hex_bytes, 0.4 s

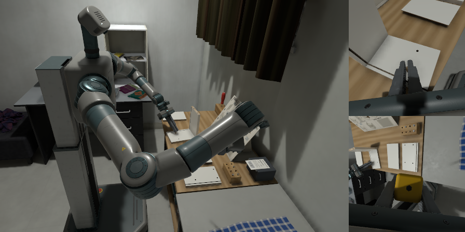R 204 518 680, -8 84 53, -1 53 -84, 42. L 47 862 1308, 54 70 -47, -65 0 -76, 6. Base. Camera 909, 2 50 87, 100 -4 0

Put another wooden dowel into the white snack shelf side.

800800800800800800C0579C800867800800800FFF800800800
